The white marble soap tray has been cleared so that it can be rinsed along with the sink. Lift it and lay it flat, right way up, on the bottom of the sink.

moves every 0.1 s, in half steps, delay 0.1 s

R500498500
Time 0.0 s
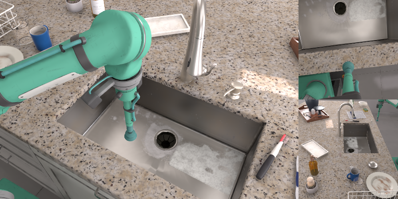C549 R485642344500600500589500455040e400602318

hold
R500500500
Re496492499
Re494486498
Re492482497
Re492480497
Re491478497
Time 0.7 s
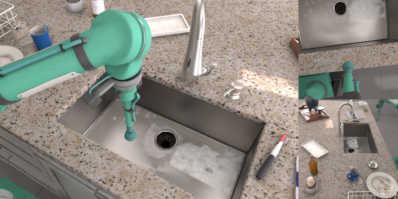C549 R485642344500600500589500455040e399599317

Re491474497
Re491472497
Re489468496
Re489466496
R500500500e491464497
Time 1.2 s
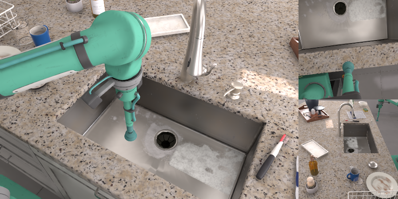C549 R485642344500600500589500455040e397591316

Re491464497
Re491464497
Re492464497
Re492466497
Re494468498
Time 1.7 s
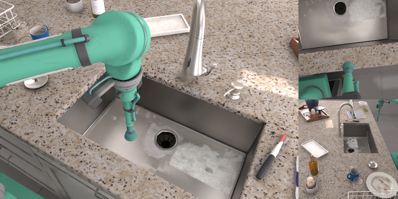C549 R485643344500600500589500455040e395581316

Re494470498
Re496470499
Re496470499
Re496470499
Re498470499
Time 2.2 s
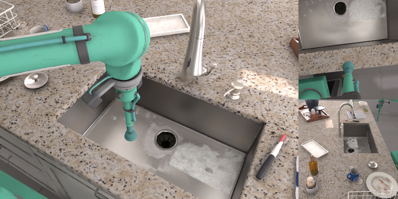C549 R486643344500600500589500455040e394573316

Re498470499
Re498470499
Re498472499
Re500474500
Re501474498
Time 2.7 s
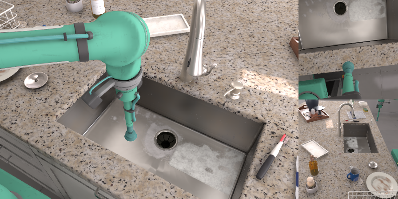C549 R485643344500600500589500455040e394565315

Re501474498
Re501476498
Re503478499
Re503478499
Re503478499
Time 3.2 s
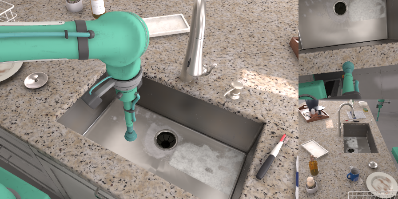C549 R485643344500600500589500455040e394558316

Re503478499
Re503478499
Re503480499
Re503482499
Re503482499
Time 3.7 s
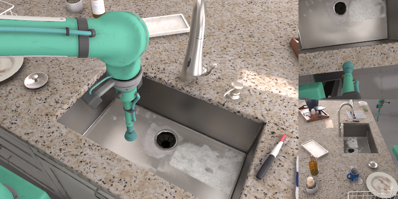C549 R485643344500600500589500455040e394553316

Re503482499
Re503482499
Re503482499
Re503484499
Re503486499
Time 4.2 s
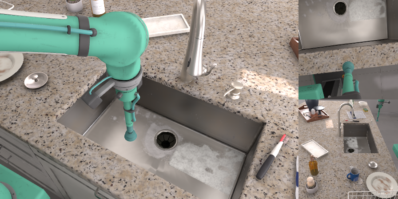C549 R485643344500600500589500455040e395548316

R498498499e503486499
Re503486499
R500496500e503486499
Re504488499
Re504488499
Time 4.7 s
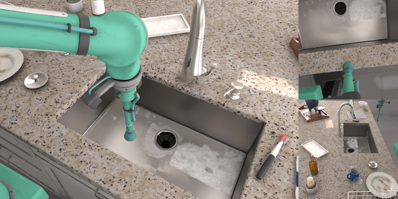C549 R485642344500600500589500455040e396544316

Re503488499
Re503488499
hold
hold
hold
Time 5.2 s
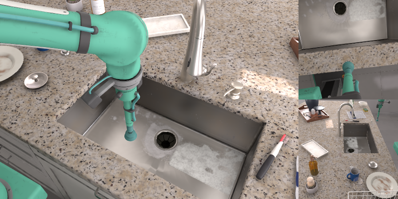C549 R485642344500600500589500455040e396542316

hold
R499500508e503490503
R498502518
R499504535
R499508552
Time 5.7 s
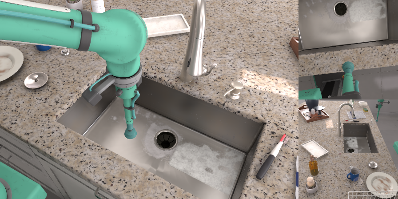C549 R485643348500600500589500455040e398541317

R499510573503500499500
R497512590505500497500
R496514600507500498500
R497516604508500496500
R498516607510500495500
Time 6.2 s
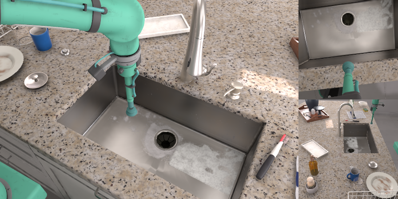C549 R484647372502600503589500455040e403543324

R496514606512500496500
R497514604515500494500
R498514605515500494500
R497514604515500494500
R496516606515500492500
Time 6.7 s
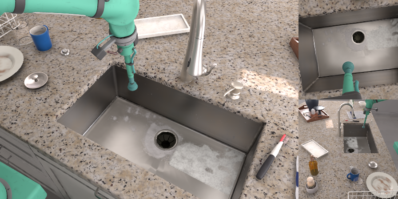C549 R484652402506599513589500455040e407546333

R496516606515500492500
R498514607517500493500
R498516605517500493500
R497514604517500493500
R497514604517500493500
